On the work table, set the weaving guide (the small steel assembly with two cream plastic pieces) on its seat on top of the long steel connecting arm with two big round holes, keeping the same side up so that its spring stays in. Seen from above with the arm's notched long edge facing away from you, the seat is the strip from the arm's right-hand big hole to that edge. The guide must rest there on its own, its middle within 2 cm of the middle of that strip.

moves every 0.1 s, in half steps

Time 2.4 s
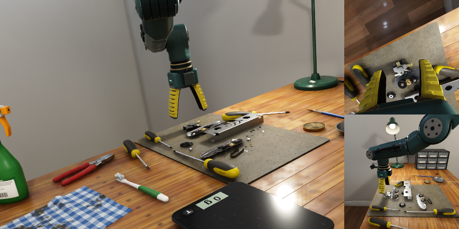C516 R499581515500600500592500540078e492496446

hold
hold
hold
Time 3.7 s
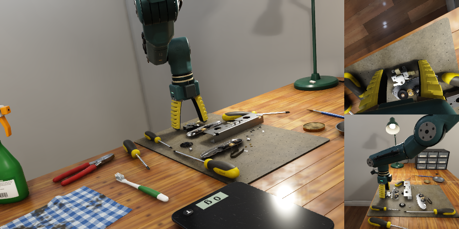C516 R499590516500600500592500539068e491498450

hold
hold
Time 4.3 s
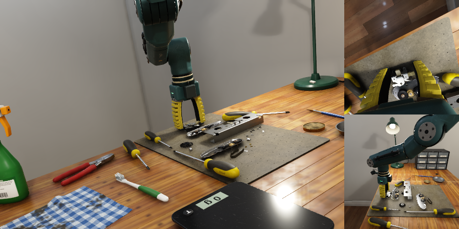C516 R499591516500600500592500539055e491498450

R500474500
R502454499500498500500
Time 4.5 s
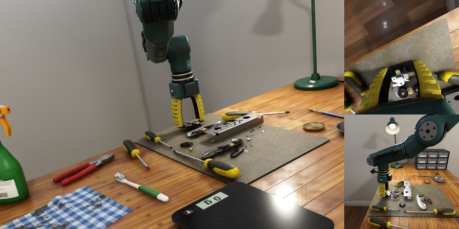C516 R499588516500600500592500539055e492498449

R510438499500496500500
R538446493500492500500
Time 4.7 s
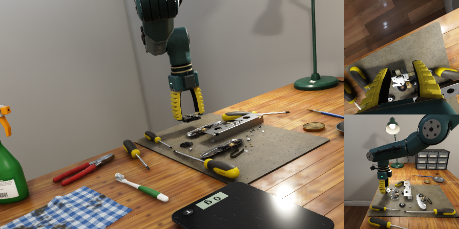C516 R499583516500600501592500540055e492496446

R564464485498490501500
R584484479498488499500
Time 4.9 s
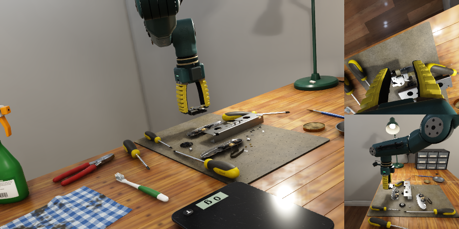C516 R505578515500600501590500543055e493495444

R590494481499488498500
R592500479499488498500
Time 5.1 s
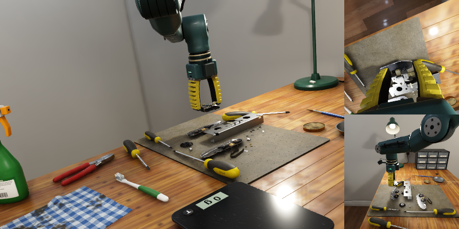C516 R516576512499600500588500548055e493495445

R590502479499488498500
R586506481499488498500
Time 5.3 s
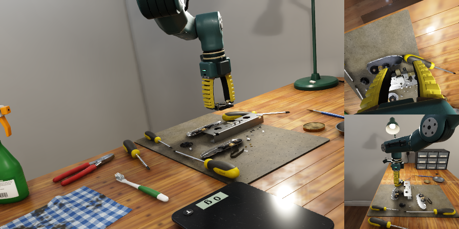C516 R526577510499600500586500552055e494495446

R576508483499490498500
R551516489
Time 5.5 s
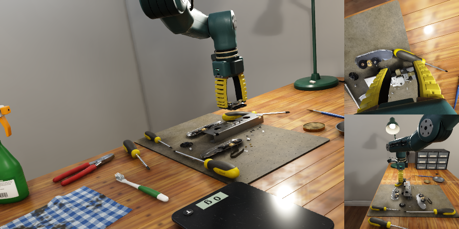C516 R535577508499600500583500555055e496496448

R525522494
R508518500
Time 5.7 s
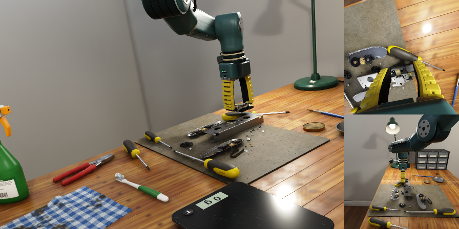C516 R538580507500600500583500555055e497496450

R502510501
hold
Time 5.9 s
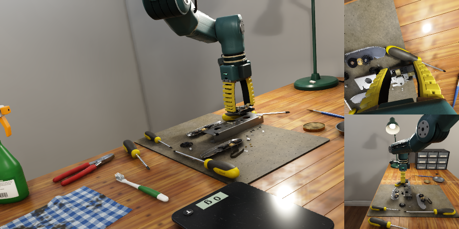C516 R538581507500600500583500555055e497496450

R500502500
hold
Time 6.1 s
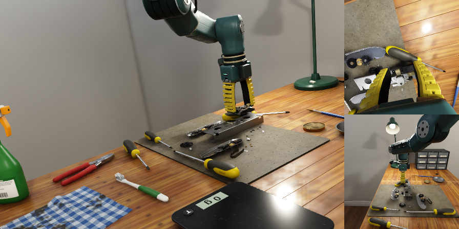C516 R538581507500600500583500555055e497496450

hold
hold
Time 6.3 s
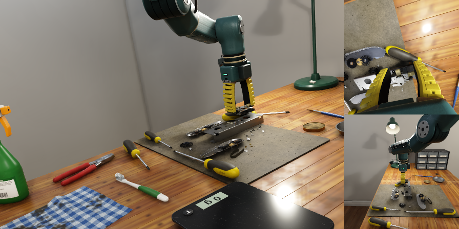C516 R538581507500600500583500555055e497496450

R500506500
R500512500
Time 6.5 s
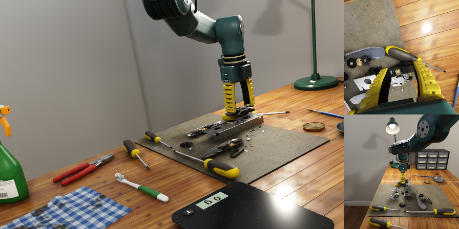C516 R538582507500600500583500555055e497497450

R500514500
R500512500
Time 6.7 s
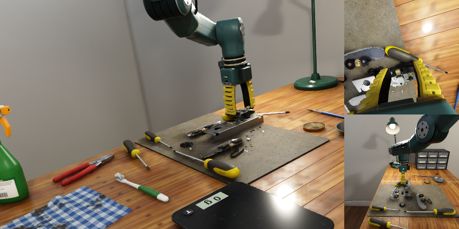C516 R538583507500600500583500555055e498497451

R500508500
hold
